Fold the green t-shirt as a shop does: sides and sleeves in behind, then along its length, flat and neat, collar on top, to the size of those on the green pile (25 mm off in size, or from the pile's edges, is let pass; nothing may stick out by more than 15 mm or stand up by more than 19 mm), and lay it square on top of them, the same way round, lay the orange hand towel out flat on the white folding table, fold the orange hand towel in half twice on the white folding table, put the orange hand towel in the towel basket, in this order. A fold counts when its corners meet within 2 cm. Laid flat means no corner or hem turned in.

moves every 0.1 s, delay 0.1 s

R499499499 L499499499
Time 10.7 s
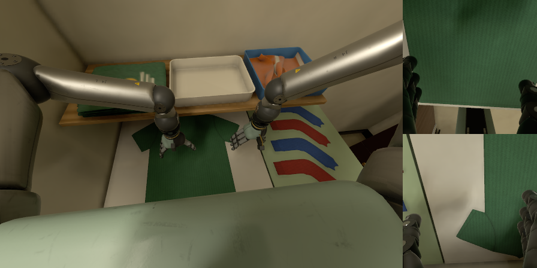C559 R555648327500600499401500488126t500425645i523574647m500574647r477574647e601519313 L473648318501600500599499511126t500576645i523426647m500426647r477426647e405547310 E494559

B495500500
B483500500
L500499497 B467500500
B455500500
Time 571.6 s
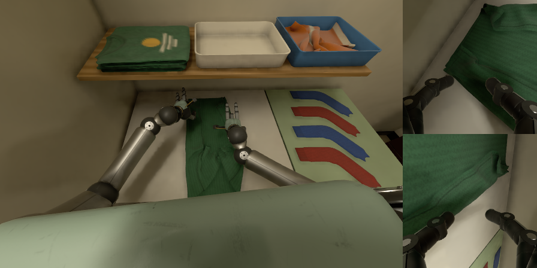C559 R539660364507566575498425566040t500470645i523603629m500528646r477603629e598624263 L485644380532560573553552434041t500530645i523400631m500471646r477401633e417627265 E494559

Re495484493 Le499481496
Re495483494 Le500481497
Re495483495 L500499498e500481497
Re495483496 Le501481497
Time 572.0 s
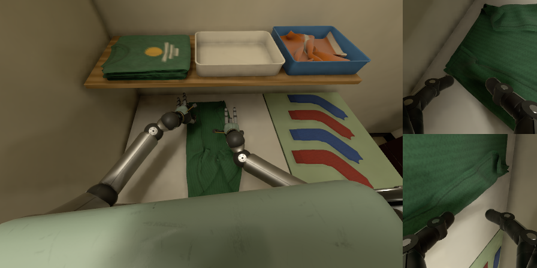C559 R539670364507566575498425566040t500470645i523603629m500528646r477603629e596625259 L485654379532560573553552434041t500530645i523400631m500471646r477401633e416626262 E494559

Re495483496 Le501481498
Re495483497 Le502481499
Re495483498 Le502481499
Re495483498 Le503481499
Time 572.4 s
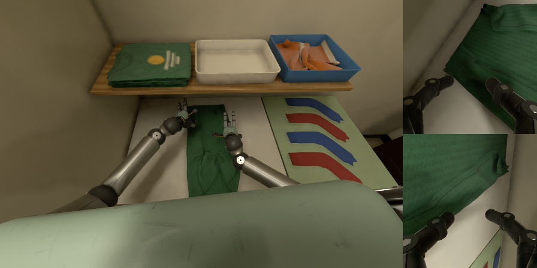C559 R539679364507566575498425566040t500470645i523603629m500528646r477603629e594626258 L485663379532560573553553434041t500530645i523400631m500471646r477401633e417627261 E494559

R500498499e494483499 Le503481499
Re495485499 Le503483500
Re495489500 L499498499e503487500
Re496491500 Le503490500
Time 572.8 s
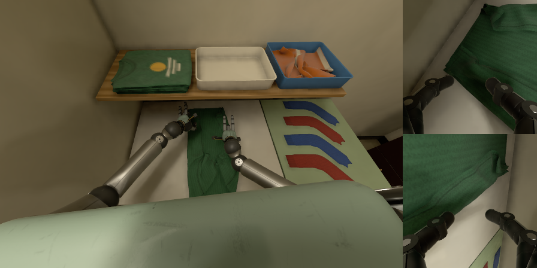C559 R540686364507566575498425566040t500470645i523603629m500528646r477603629e592628257 L485671380532560573553553434041t500530645i523400631m500471646r477401633e418627261 E494559

hold
Re498494501 Le502493501
hold
R499497499
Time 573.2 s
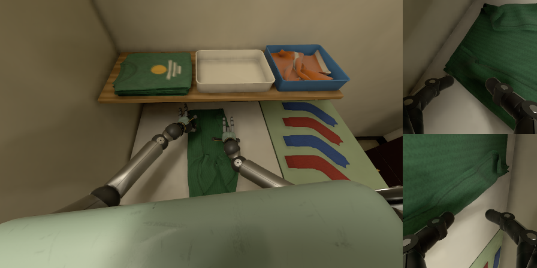C559 R540689364507566575498425566040t500470645i523603629m500528646r477603629e591628257 L485673379532560573554553434041t500530645i523400631m500471646r477401633e418628261 E494559

hold
R500498499
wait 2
R500499499500501501500t500499500m500501500 L500499498499500499500t500501500m500499500
R500498496499504503500t500496500m500504500 L500499494498497499500t500504500m500496500
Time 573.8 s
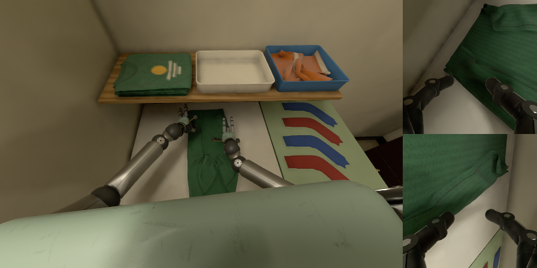C559 R540689364507566575499425566040t500470645i523603629m500528646r477603629e591628257 L485673379532560573554552434041t500530645i523400631m500471646r477401633e418627261 E494559

R499496493498508506500t500495500m500505500 L501499489496495498500
R499495492498510507500 L502499487495494498500t500504500
R499496491498510507500 L501499487495494498500m500498500
R500496492498510508500 L501500487495493498500
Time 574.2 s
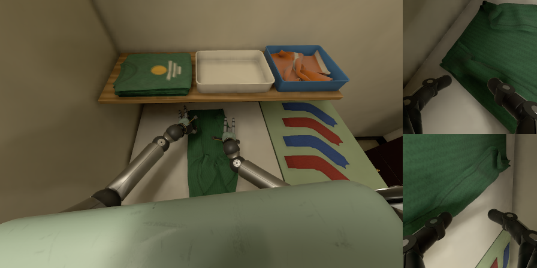C559 R539688362509568572511427568048t500467645i523603629m500532646r477603629e589629255 L485674376529563572559548434047t500533645i523400631m500468646r477401633e419629258 E494559

R500495492497511509500 L500500487495493498500
R500495491497512508500 L501499486495493498500
R499495491497512508500 L501500485494492497500
R499495491497512509500 L502500485494492497500
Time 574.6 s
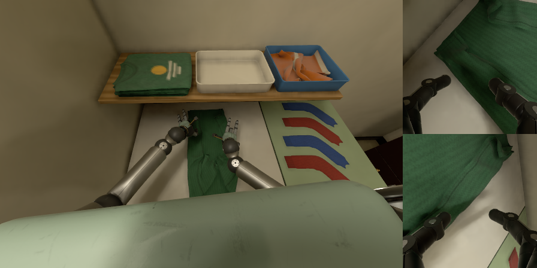C559 R540686358512573567533433567049t500466645i523603629m500533646r477603629e585631251 L486674370523568569568539438049t500534645i523400631m500467646r477401633e422631253 E494559

R500495490497513510500 L502500484494492498500
R500495489497513510500 L501500484494492498500e505500494
R500495490497513510500 L501500483493491497500e506500494
R500495490497514510500 L502500483493491497500
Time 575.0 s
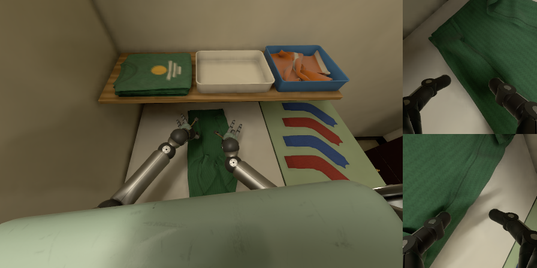C559 R540685354513578562552442562049t500466645i523603629m500533646r477603629e581632248 L486675364519573565576532443049t500534645i523400631m500467646r477401633e424632251 E494559

R500495489497514510500 L502500483493491497500
R500494489497515511500e490503496 L501500482493491497500
R500495489496514511500 L501500483493491497500
R500495490496514510500 L501500483493491497500
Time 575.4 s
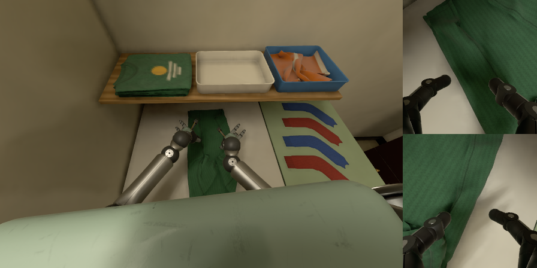C559 R540683349512583554575457549049t500466645i523603629m500533646r477603629e575634244 L487676355514580559585521452049t500534645i523400631m500467646r477401633e428633246 E494559

R500495490497514510500 L501501483493491498500
R500495490497513510500 L501501484493492498500
R500495490497513510500 L501500485493492498500
R500495490497513509500 L501500484493492497500
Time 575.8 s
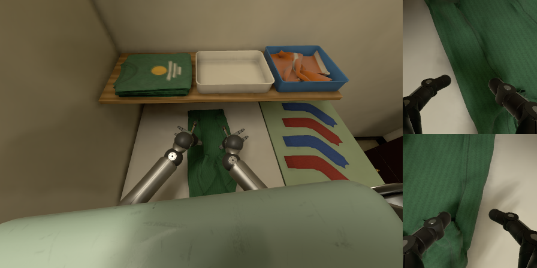C559 R540681345509587548589472535049t500466645i523603629m500533646r477603629e570635241 L487677349510585551592512462049t500534645i523400631m500467646r477401633e430634244 E494559

R500496491497512509500 L501500485494492497500
R501496492497511509500 L501500486494493498500
R500496491497511508500 L500500487495493498500
R500496492497510507500 L501500487495493498500
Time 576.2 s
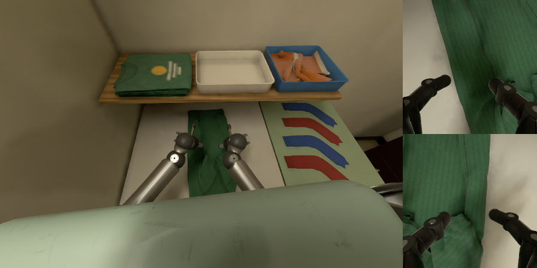C559 R540680342505590543597485520049t500466645i523603629m500533646r477603629e565635238 L487677343508589545595506471049t500534645i523400631m500467646r477401633e432635243 E494559

R501496492498510507500 L501500487495494498500
R501496492498510507500 L501500488495494498500
R500496493498509507500 L500500489495494498500
R500498496498505504500 L500500493
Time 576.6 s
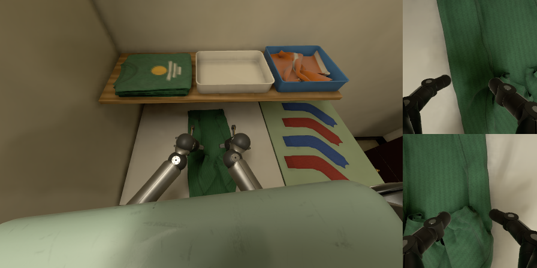C559 R540678338501592539600497504049t500466645i523603629m500533646r477603629e561635236 L488677337507592538598500481049t500534645i523400631m500467646r477401633e434635241 E494559

L500500497499499500500
R500500499500500500500
R500499499
hold
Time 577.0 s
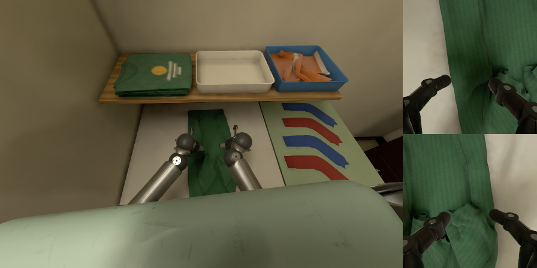C559 R540678338500593538600500501049t500466645i523603629m500533646r477603629e560635236 L488678336507593537599499483049t500534645i523400631m500467646r477401633e434635241 E494559

hold
hold
hold
R501500500
hold
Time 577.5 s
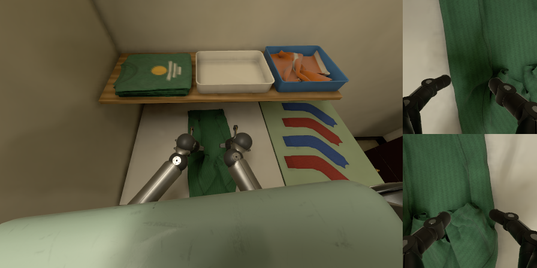C559 R540678338500593538600500501049t500466645i523603629m500533646r477603629e560635236 L488678336507593537599499483049t500534645i523400631m500467646r477401633e434635241 E494559

hold
hold
L493500496500501500500
L486501493500503500500
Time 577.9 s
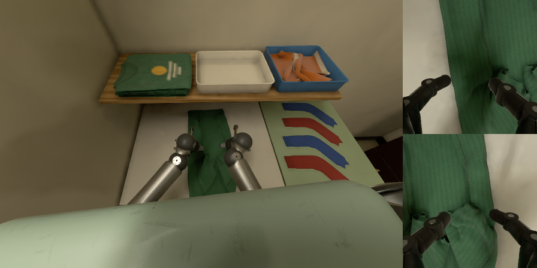C559 R540678338500593538600500501049t500466645i523603629m500533646r477603629e559635236 L487678336507593536598499482049t500534645i523400631m500467646r477401633e433635240 E494559

L481502491501504500500
L480502491501504500500
L479502491500504500500
L480502491500504500500
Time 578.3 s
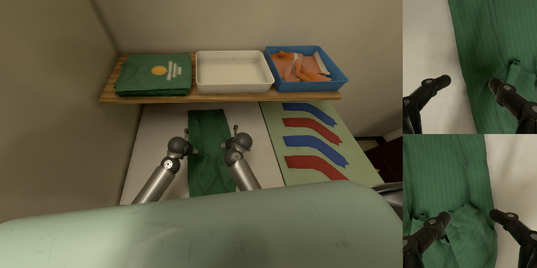C559 R541678338500593538600500501049t500466645i523603629m500533646r477603629e560635236 L479679333509593537597500477049t500534645i523400631m500467646r477401633e434636233 E494559

L481502492500504501500
L483502493500503501500
L490500496500502500500
L497500497
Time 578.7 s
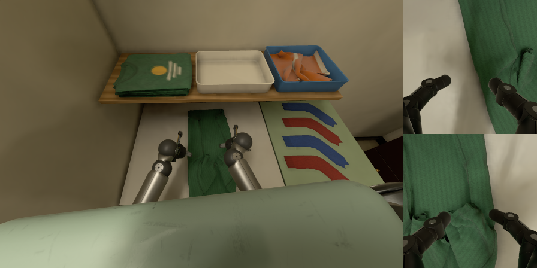C559 R541678338500593538600500501049t500466645i523603629m500533646r477603629e560635236 L472680330510593536596500472049t500534645i523400631m500467646r477401633e437635224 E494559

hold
hold
L500499500
hold
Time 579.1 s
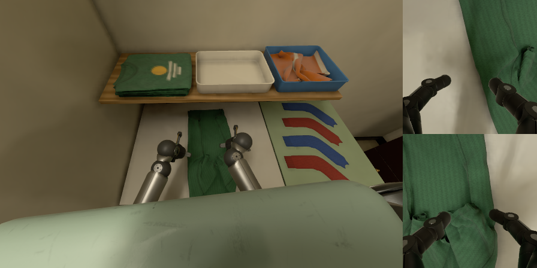C559 R541678338500593538600500501049t500466645i523603629m500533646r477603629e560635236 L471680330511593536596500472049t500534645i523400631m500467646r477401633e438635223 E494559

hold
L501499500
hold
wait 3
R499499500e504500501
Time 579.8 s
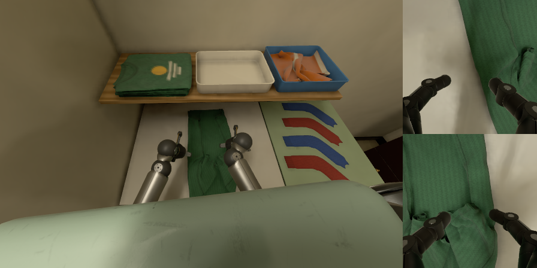C559 R541678338500593538600500501049t500466645i523603629m500533646r477603629e560635236 L472680330511593536596500472049t500534645i523400631m500467646r477401633e438635224 E494559

R498500503501500499500e507500501
R497500506502499499500e508500502
R495500508503498499500e510500502
R493501508503497499500e513499502
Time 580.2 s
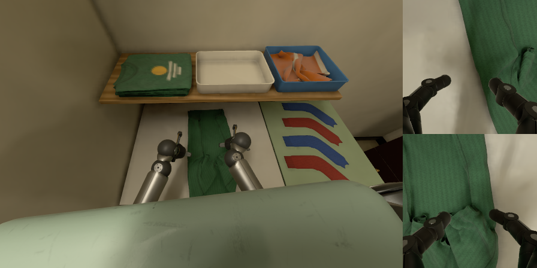C559 R539678340500592539600499502049t500466645i523603629m500533646r477603629e564635237 L472680330511593536596500472049t500534645i523400631m500467646r477401633e438636224 E494559

R490503507503497499500e514498502
R487505505502496499500e515498502
R486508502502496500500e516497502
R485510498501496501500e516497501
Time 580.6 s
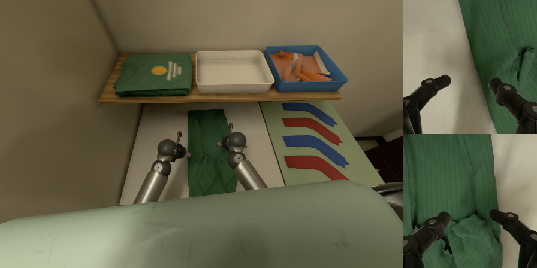C559 R535681343500591542600496507049t500466645i523603629m500533646r477603629e572634239 L472680330511593536596500472049t500534645i523400631m500467646r477401633e438635224 E494559

R485512493500496502500e516497501
R487513488499496502500e515497501
R490513486498496502500e512497500
R492513485497496501500e510497500
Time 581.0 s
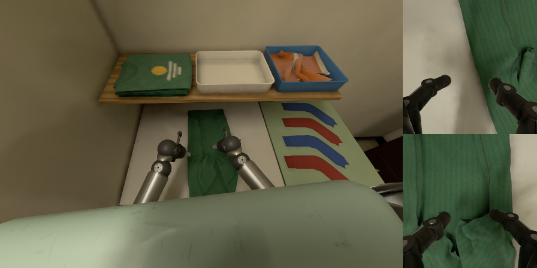C559 R529686341497591542599498512050t500466645i523603629m500533646r477603629e579633240 L472680330511593536596500472049t500534645i523400631m500467646r477401633e438635223 E494559

R494512486497497501500e508498501
R496509488497498501500e505499500
R499506492e502499499
R499502496e500500499
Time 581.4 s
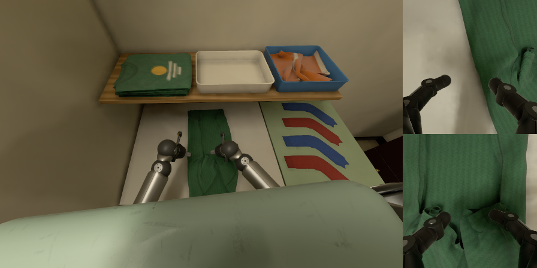C559 R527691335494593537599499516050t500466645i523603629m500533646r477603629e584632241 L472680330511593536596500472049t500534645i523400631m500467646r477401633e438635224 E494559

R499500498e498501499
Re498501499
hold
hold
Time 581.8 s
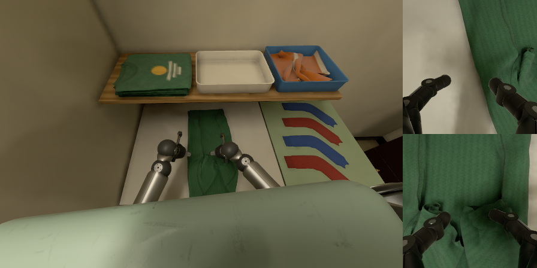C559 R527692334494593537599500516050t500466645i523603629m500533646r477603629e584632241 L472680330511593536596500472049t500534645i523400631m500467646r477401633e438635224 E494559

R500501499t500504500m500497500
R499505498t500505500m500496500
R499507498
R499508498t500505500m500496500
